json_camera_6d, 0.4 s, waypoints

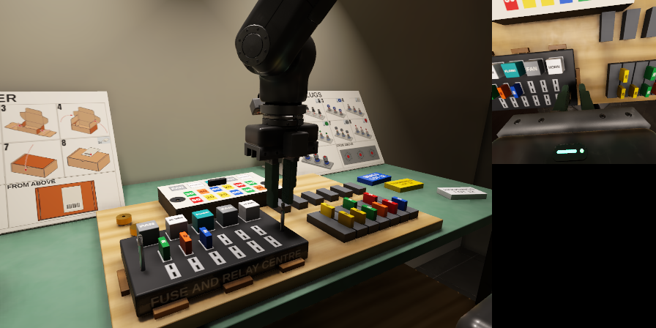R 56 56 482, 0 97 24, 87 -12 47, 20. Camera 270, 0 -97 -25
{"arm": {"position": [0.056, 0.056, 0.482], "rotation": [-0.487, -0.216, 0.846, 0.873, -0.115, 0.474], "gripper": 0.020}}

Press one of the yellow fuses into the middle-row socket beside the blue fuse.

{"arm": {"position": [0.146, 0.054, 0.539], "rotation": [-0.487, -0.217, 0.846, 0.873, -0.121, 0.472], "gripper": 0.020}}
